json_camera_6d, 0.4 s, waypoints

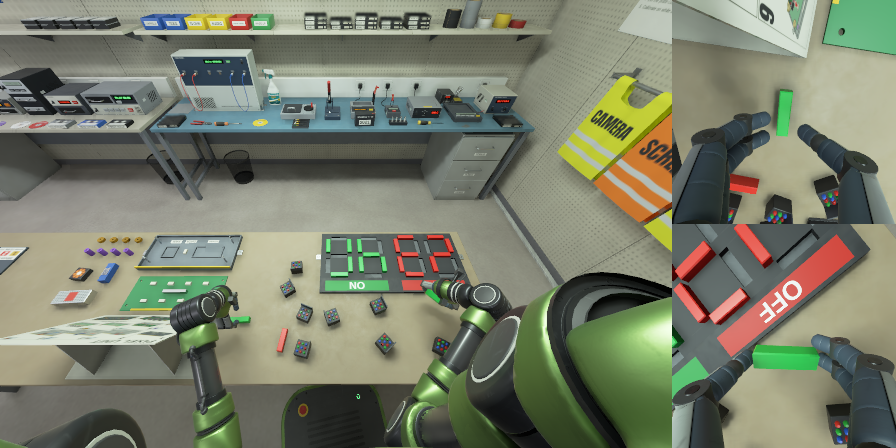R 354 250 790, 10 38 92, 84 47 -29, 63, tips 0 -41 145, 12 38 147, -12 42 147. L -345 306 758, 0 65 76, -4 -76 65, 29, tips 0 24 145, 12 -23 146, -12 -23 146. Base. Camera 1626, 0 -65 -76
{"right": {"position": [0.354, 0.250, 0.790], "rotation": [0.539, -0.797, 0.271, 0.836, 0.467, -0.288], "gripper": 0.063, "thumb": [0.000, -0.041, 0.145], "index": [0.012, 0.038, 0.147], "middle": [-0.012, 0.042, 0.147]}, "left": {"position": [-0.345, 0.306, 0.758], "rotation": [-0.999, 0.034, -0.028, -0.044, -0.762, 0.646], "gripper": 0.029, "thumb": [0.000, 0.024, 0.145], "index": [0.012, -0.023, 0.146], "middle": [-0.012, -0.023, 0.146]}, "base": [0.000, 0.000, 0.000]}

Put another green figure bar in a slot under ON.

{"right": {"position": [0.363, 0.236, 0.796], "rotation": [0.297, -0.950, 0.093, 0.945, 0.279, -0.172], "gripper": 0.048, "thumb": [0.000, -0.038, 0.145], "index": [0.012, 0.037, 0.147], "middle": [-0.012, 0.037, 0.147]}, "left": {"position": [-0.345, 0.307, 0.758], "rotation": [-0.999, 0.034, -0.027, -0.044, -0.762, 0.646], "gripper": 0.029, "thumb": [0.000, 0.023, 0.145], "index": [0.012, -0.022, 0.146], "middle": [-0.012, -0.023, 0.146]}, "base": [0.000, 0.000, 0.000]}
